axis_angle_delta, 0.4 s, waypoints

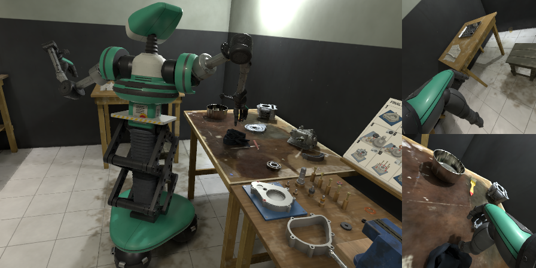R 292 -445 72, 3 -1 -100, 100 -5 3, 60, tips 15 10 124, 21 84 125, 4 84 125, -13 85 121, -28 87 109. L 242 677 227, 0 0 -100, -100 0 0, 96, tips 15 12 123, 21 -106 124, 4 -106 125, -13 -107 122, -28 -104 102. Base. Camera -1135 -585 581, 89 22 -39, 27 -96 6

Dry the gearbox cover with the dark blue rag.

right position: -9.6 -0.6 -1.0; rotation: 0.01 0.04 1.00 24.9; gripper: 5.9; thumb: 0.0 0.0 0.0; index: 0.0 0.0 0.0; middle: 0.0 0.0 0.0; ring: 0.0 0.0 0.0; little: 0.0 0.0 0.0
left position: 0.0 0.0 0.0; rotation: 0.30 0.95 -0.10 0.2
base: 0.0 0.0 0.0
